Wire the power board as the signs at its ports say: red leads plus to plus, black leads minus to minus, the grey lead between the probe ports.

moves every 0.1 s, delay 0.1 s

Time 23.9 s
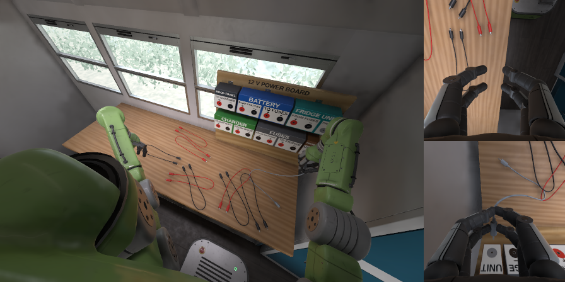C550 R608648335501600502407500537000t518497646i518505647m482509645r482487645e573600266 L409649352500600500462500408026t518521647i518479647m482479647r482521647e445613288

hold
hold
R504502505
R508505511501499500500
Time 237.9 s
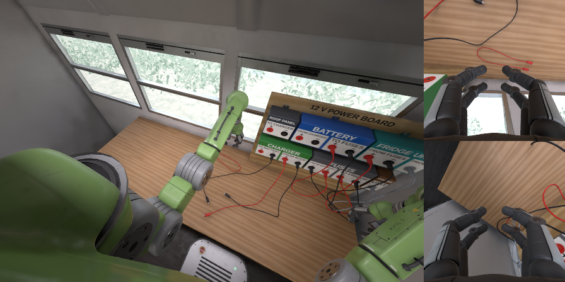C550 R633647277500600500471500596026t519479647i518521647m482521647r482479646e573612238 L525645373501600503408500539026t519521647i518479646m482479647r482521646e486604307

hold
hold
hold
R500501500 L500501499
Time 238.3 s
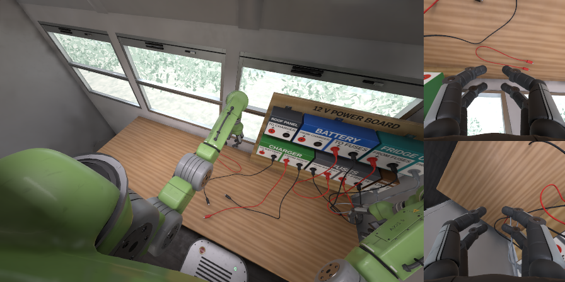C549 R633647277500600500471500596026t519479647i518521647m482521647r482479646e573612238 L525645373502600504408500539026t519521647i518479646m482479647r482521646e486604307

R499507502e502508502 L499508502e501507502
R499515501e501515501 L499516502e501515502
R499521500e500522500 L498522500e500521501
R499525499e500526500 L499525499e500524500
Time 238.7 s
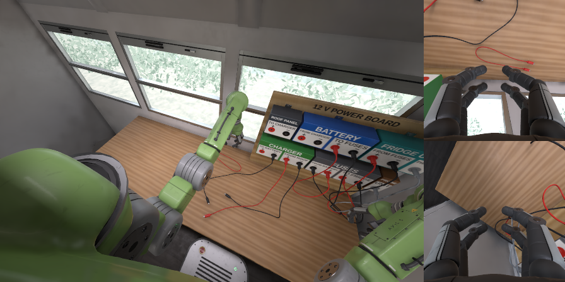C550 R633648277500600500471500596026t519479647i518521647m482521647r482479646e573613237 L525646373502600504408500539026t519521647i518479646m482479647r482521646e486605307

R499525498e500526501 L499525498e500525500
R499524498e501524501 L499524498e500524501
R499523499e501524501 L499522499e501523501
R498523500e501524501 L499523499e501524501
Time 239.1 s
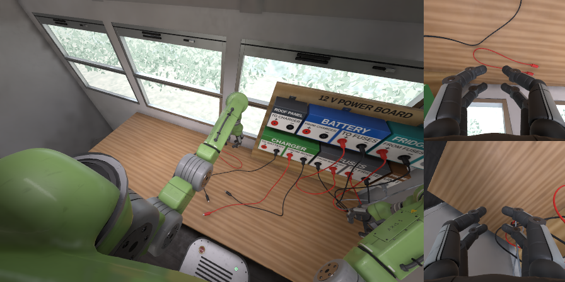C549 R633649277500600500471500596026t519479647i518521647m482521647r482479646e573615238 L525647373502600504408500539026t519521647i518479646m482479647r482521646e486606307

R499522500e501523501 L499522500e501523501
R499521500e501522501 L499521500e501522501
R499521499e501522501 L499521499e500522501
R499520499e501521501 L499520499e500522501
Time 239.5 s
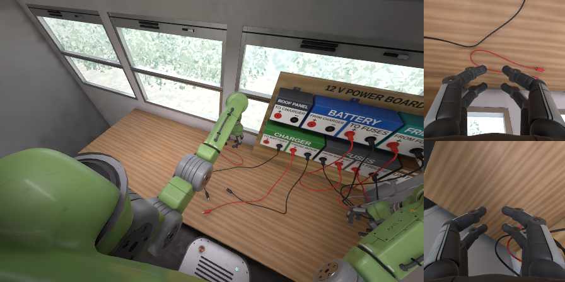C549 R633649277500600500471500596026t519479647i518521647m482521647r482479646e573615238 L525647373502600504408500539026t519521647i518479646m482479647r482521646e486606307

R499516499e501518501 L499517499e501519501
R499510499e501512501 L499510499e501513502
Re501505501 L499503499e501506502
Le501500501
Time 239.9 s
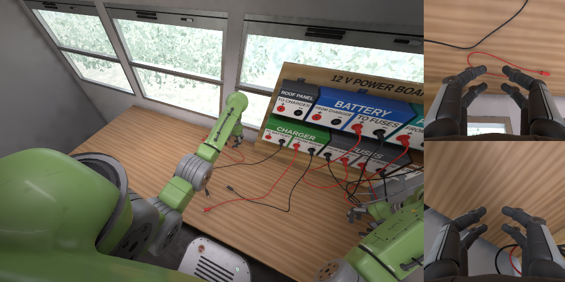C550 R633648277500600500471500596026t519479647i518521647m482521647r482479646e573613238 L525646373502600504408500539026t519521647i518479646m482479647r482521646e486605307

Re501500501 Le501499502
R499499500
hold
L496500502
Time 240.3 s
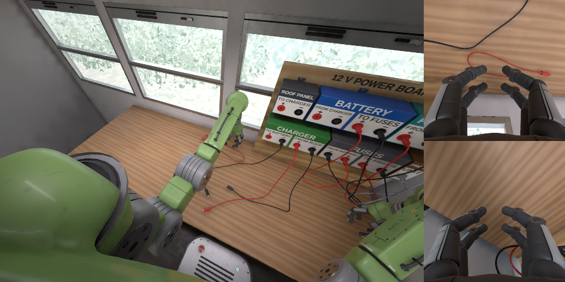C549 R633648277500600500471500596026t519479647i518521647m482521647r482479646e573613238 L525646373502600504408500539026t519521647i518479646m482479647r482521646e486605307

L490499506
L483499511500497500500
L475499516499491499500
L472499519499483499500
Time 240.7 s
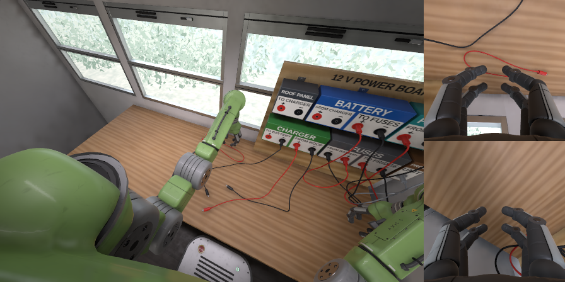C549 R633648277500600500471500596026t519479647i518521647m482521647r482479646e573613238 L520646377501600503407500536026t519521647i518479646m482479647r482521646e483604310

L472498519498474498500
L475499517497469498500
L477500515497466498500
L479502514497466499500
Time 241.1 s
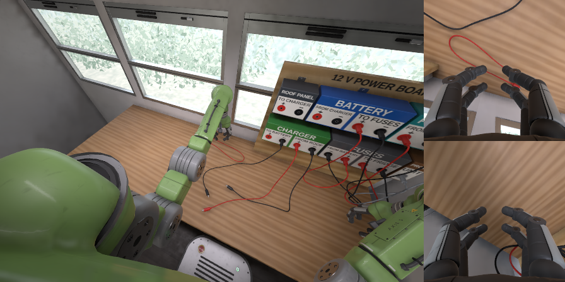C549 R633648277500600500471500596026t519479647i518521647m482521647r482479646e573613238 L510646384503600500400503499026t519521647i518479646m482479647r482521646e479600315

L480503513497466499500
L481505513497467499500
L480508513496467499500
L480511513496467500500
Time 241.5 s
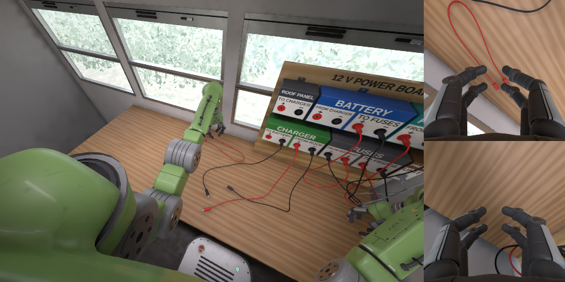C549 R633648277500600500471500596026t519479647i518521647m482521647r482479646e573613238 L502648390505600497412503452026t519521647i518479646m482479647r482521646e476596319

L479516514496468500500e492500514
L480519513497474500500
L483520511499486500500
L487517508
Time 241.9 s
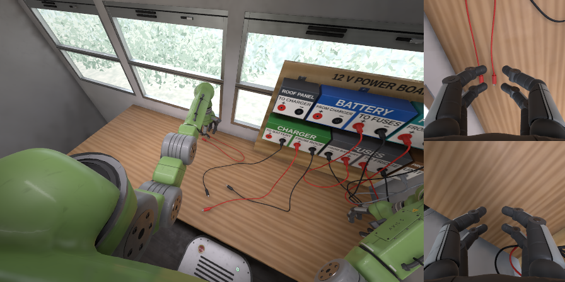C550 R633647277500600500471500596026t519479647i518521647m482521647r482479646e573613238 L493655396507600494440499420026t519521647i518479646m482479647r482521646e472596325

L491513505
L495507502501500500500
L498503500
L499501499
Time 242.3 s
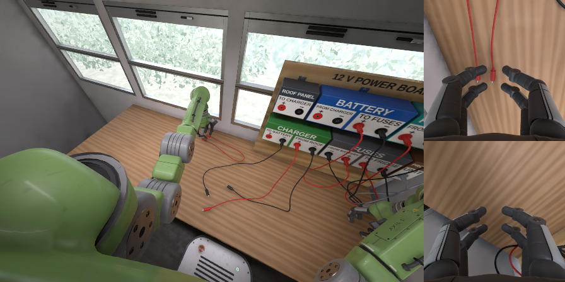C550 R633647277500600500471500596026t519479647i518521647m482521647r482479646e573613238 L490659398507600495440500420026t519521647i518479646m482479647r482521646e471598326

hold
hold
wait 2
L501506499
L501513499500501500500
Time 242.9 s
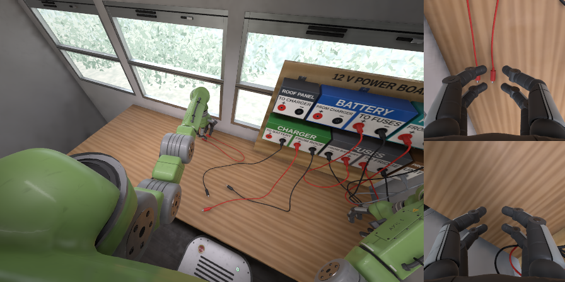C549 R633647277500600500471500596026t519479647i518521647m482521647r482479646e573613238 L491660398507600495440500420026t519521647i518479646m482479647r482521646e471598326

L501516499
L502515499500501500500
L501515499
L500515499
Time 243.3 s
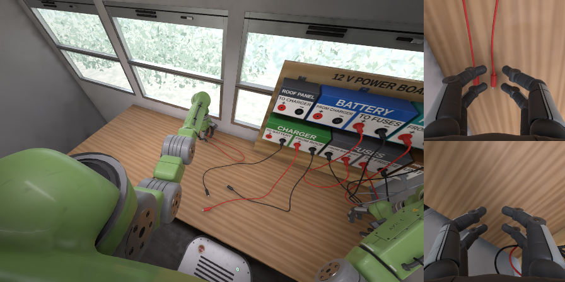C550 R633647277500600500471500596026t519479647i518521647m482521647r482479646e573613238 L491668398507600494439499421026t519521647i518479646m482479647r482521646e472601326

L499512499
L499508499t500497500i500502500m500503500r500498500
L499504499t500495500i500504500m500505500r500495500
L500502499t500495500i500504500m500505500
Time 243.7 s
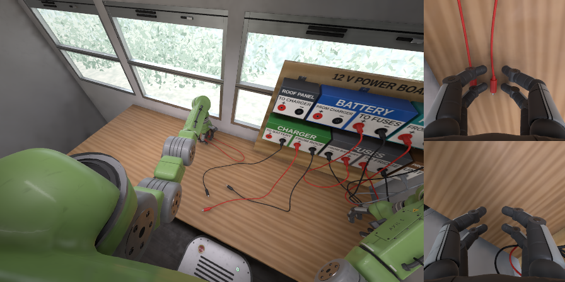C550 R633647277500600500471500596026t519479647i518521647m482521647r482479646e573613238 L491671398507600494439500421020t519517647i518481646m482482647r482518647e472603326

L500501499t500495500i500504500m500505500r500495500
L500501499t500495500i500504500m500505500r500495500
Lt500495500i500504500m500505500r500495500
L499502499t500495500i500504500m500505500r500495500
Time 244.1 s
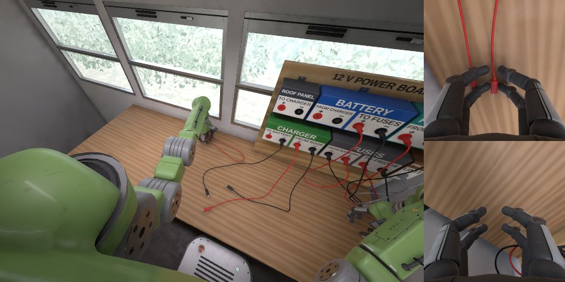C549 R633647277500600500471500596026t519479647i518521647m482521647r482479646e573613238 L491671399507600495439500421009t519511647i518486646m482486647r482514647e472603326

Lt500495500i500504500m500501500r500500499
L499503498t500495500i500504501r500500499
L499504498t500496500i500504501
L499504498i500505500
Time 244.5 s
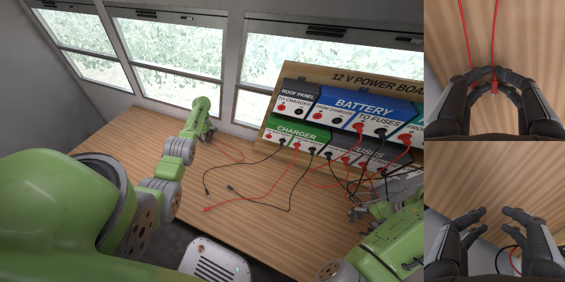C549 R633647277500600500471500596026t519479647i518521647m482521647r482479646e573613238 L491672399507600495439500421000t519505647i518490647m482487646r482515646e472603326

L499505498500500500500t500496500i500506499r500500501
L499507498500500501500t500495499i500507499
L499507498500500501500t500495499i500507499
L499508498500500501500i500508499
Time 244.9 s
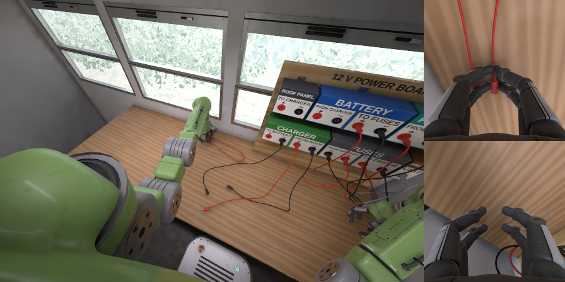C549 R633648277500600500471500596026t519479647i518521647m482521647r482479646e573613239 L491672399505600497439501421000t519504648i518492648m482487646r482515646e472604327

L499508498500500501500t500490495i500515493m500511496r500489496
Lt500474483i500536475m500533480r500466481
Lt500462469i500550452m500548460r500451461
Lt500459464i500553445m500551453r500449454
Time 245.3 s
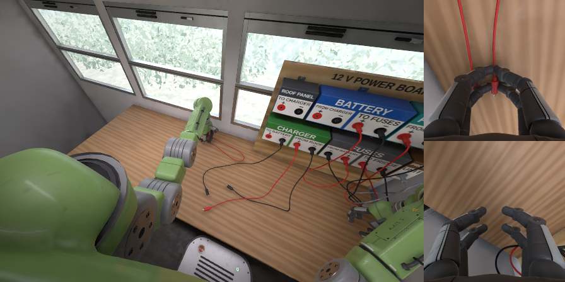C549 R633648277500600500471500596026t519479647i518521647m482521647r482479646e573613238 L492672399505600497439501421000t519502646i518493647m482490645r482512645e473604326

Lt500460465m500550454r500449455
L497506496t500461466i500553446m500550455
L497502492
L496496485r500450456
L495486477500502500500
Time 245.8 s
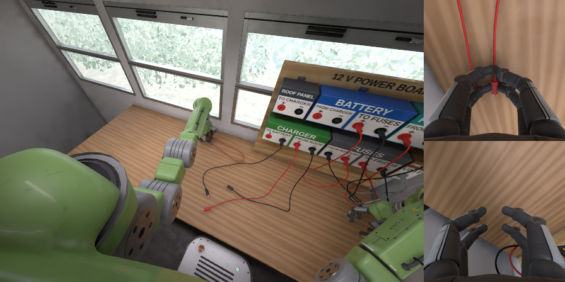C549 R633647277500600500471500596026t519479647i518521647m482521647r482479646e573613238 L491672397505600497439500421000t519501646i518493647m482490645r482512645e472605323

L494475471500504500500
L492466462500509500500
L492460456501514500500
L494458453502518500500
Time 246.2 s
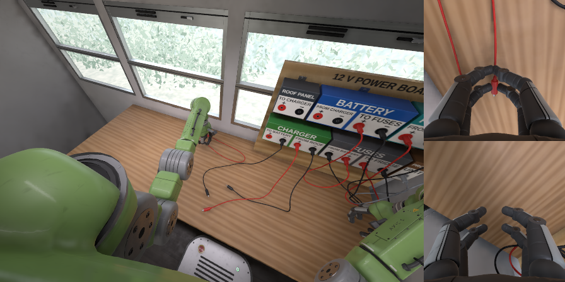C550 R633647277500600500471500596026t519479647i518521647m482521647r482479646e573613238 L489661384505600498432501427000t519501646i518493647m482490645r482512645e469606308

L499459453502520500500e495496461
L509462455503521500500e499501465
L520466458505522500500e502504469
L532471462506524499500
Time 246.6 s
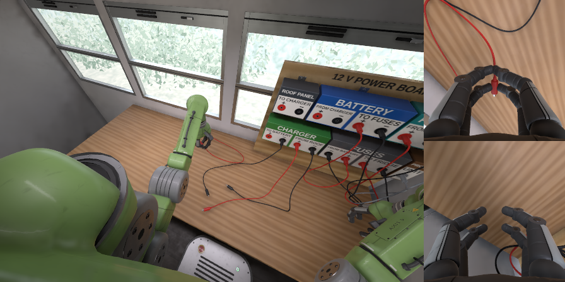C549 R633647277500600500471500596026t519479647i518521647m482521647r482479646e573612238 L492643364505600504412506453000t519501646i518493647m482490645r482512645e468606292

L542474465507525499500
L548477467507526499500
L550479468506527499500
L551480468506526499500
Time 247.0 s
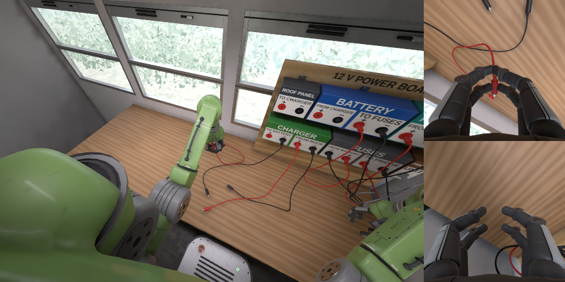C549 R633647277500600500471500596026t519479647i518521647m482521647r482479646e573612238 L508634352508599512402510483000t519501646i518493647m482490645r482512645e471608284

L552479469506525498500
L552479469506524498500
L551479470505522499500
L550481475503519499500
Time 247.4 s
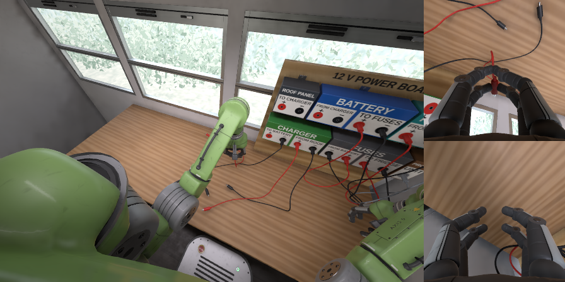C549 R633647277500600500471500596026t519479647i518521647m482521647r482479646e573612238 L530626340514598517402511519000t519501646i518493647m482490645r482512645e478606282

L548483482500515500500
L543489497497511504500
L537494511494508508500
L527499521492504510500
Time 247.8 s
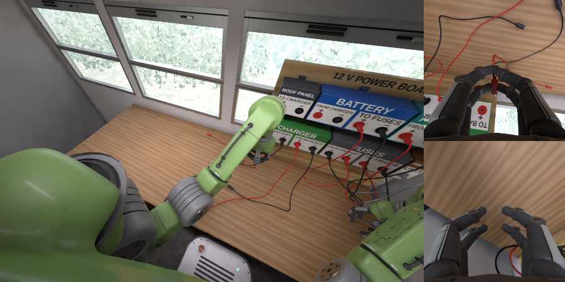C549 R633647277500600500471500596026t519479647i518521647m482521647r482479646e573612238 L549620335513598513408507538000t519501646i518493647m482490645r482512645e491596288

L518501523492502509500
L509501518495500506500
L503500512e509488512
L499500506
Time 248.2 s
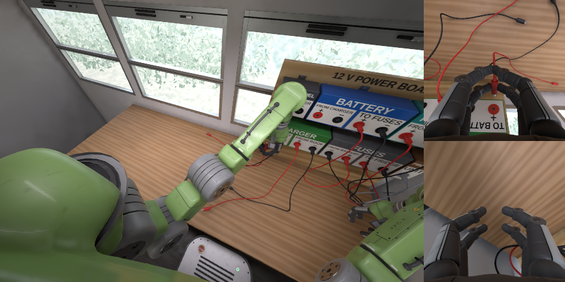C550 R633647277500600500471500596026t519479647i518521647m482521647r482479646e572612238 L556621342501600503409500540000t519501646i518493647m482490645r482512645e499587296

L498500503500500499500
L499501501
Le501497501
hold
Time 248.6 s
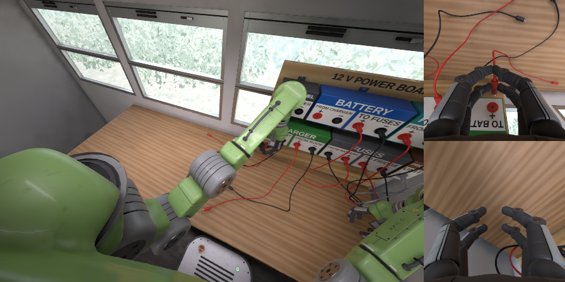C549 R633647277500600500471500596026t519479647i518521647m482521647r482479646e573613238 L556622344501600503408500540000t519501646i518493647m482490645r482512645e500587297

L499499500
hold
hold
hold
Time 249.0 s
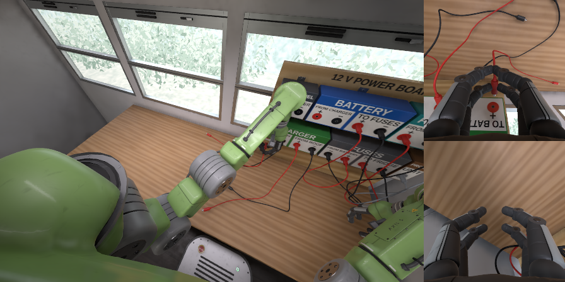C549 R633648277500600500471500596026t519479647i518521647m482521647r482479646e573613238 L556622344502600503408500540000t519501646i518493647m482490645r482512645e500587296

hold
L498499500
hold
hold
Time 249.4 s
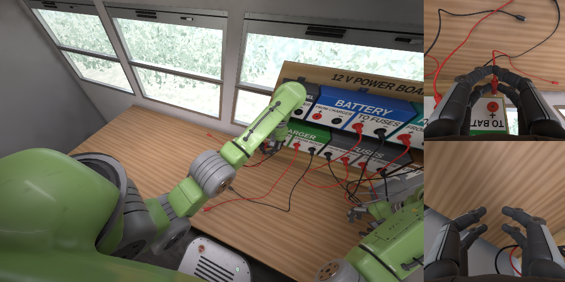C549 R633648277500600500471500596026t519479647i518521647m482521647r482479646e573613238 L556622344502600503408500540000t519501646i518493647m482490645r482512645e500587297

hold
L501500504
L504501508
L505500510501500500500
L504500509
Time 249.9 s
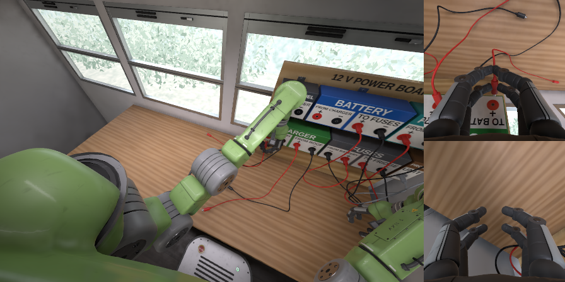C549 R633648277500600500471500596026t519479647i518521647m482521647r482479646e573613238 L558622347501600503408500540000t519501646i518493647m482490645r482512645e502587299

Re501501501 L504500509501500499500e505497506
L503500509e504496507
L502499508
L501499506
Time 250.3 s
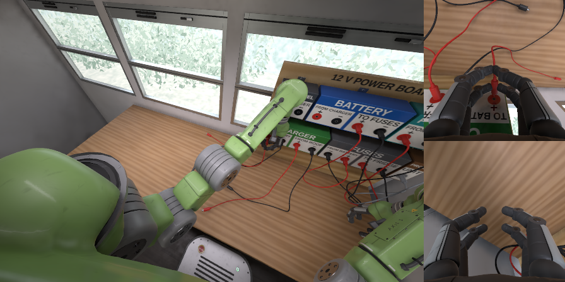C549 R633648277500600500471500596026t519479647i518521647m482521647r482479646e573613238 L560623352502600504408500540000t519501646i518493647m482490645r482512645e503586301

L501499505
L501499504
L500497503
L499495501
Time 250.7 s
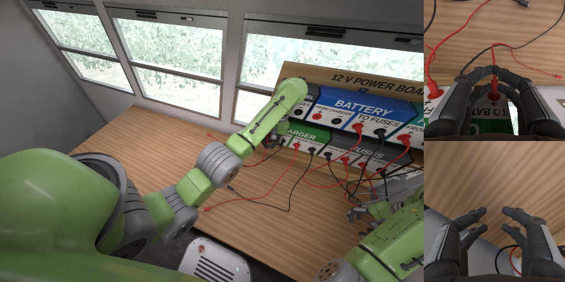C549 R633648277500600500471500596026t519479647i518521647m482521647r482479646e573613238 L561623353502600504408500540000t519501646i518493647m482490645r482512645e504585303

L499496501
hold
L499498502t499461467
L500498504
